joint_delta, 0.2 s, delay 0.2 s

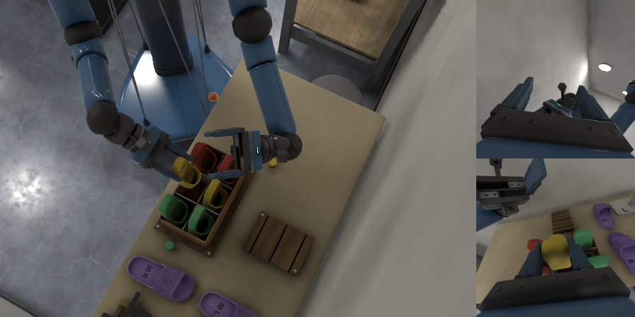R joints -8 16 97 -141 70 -40, 634 -3 246, 51 67 -53, 77 -63 -5, 48. L joints 5 37 40 120 -95 105, 654 78 352, 11 -85 51, -92 11 38, 84. Torso joints 745. Base. Camera 1005 60 1367, -31 7 -95, 21 98 0

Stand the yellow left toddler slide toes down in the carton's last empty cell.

R500482433527434441497 B500500500
